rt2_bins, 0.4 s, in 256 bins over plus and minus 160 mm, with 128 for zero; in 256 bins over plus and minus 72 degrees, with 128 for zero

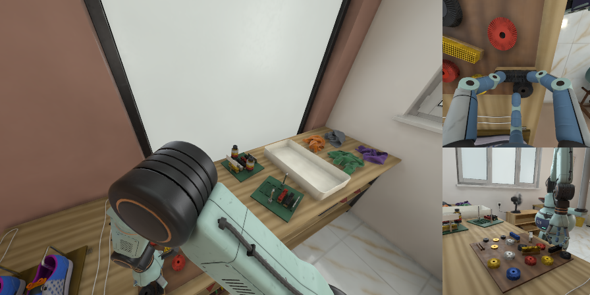R 304 313 74, 0 -1 -100, -87 49 0, 43, tips 0 -29 147, 25 15 146, -26 15 146. Base. Camera 48 172 780, 73 -36 -58, -44 -90 0

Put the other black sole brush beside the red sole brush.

0 128 125 107 128 128 128 213 128 134 128 123 125 128 136 123 128 128 128 128
